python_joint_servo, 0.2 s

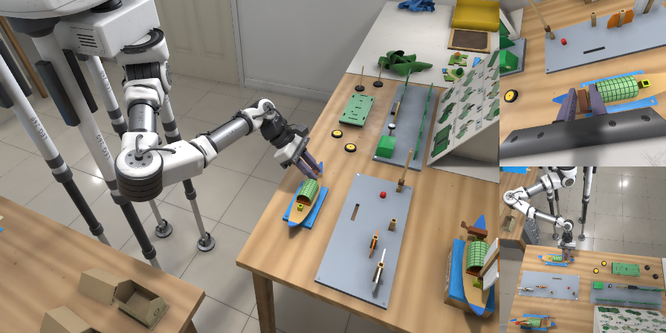R joints 63 87 -104 138 33 -77 -93, 707 31 69, 69 -2 -72, -4 -100 -1, 24. Torso joints 629. Base. Camera 874 -643 744, -35 64 -68, 91 41 -8
arm.servo_j([1.092, 1.516, -1.817, 2.408, 0.578, -1.341, -1.622])
arm.gripper.move(0.024)
torso.move(0.629)
base.move(0.000, 0.000, 0.000)

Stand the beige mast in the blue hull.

arm.servo_j([1.093, 1.522, -1.806, 2.411, 0.589, -1.344, -1.624])
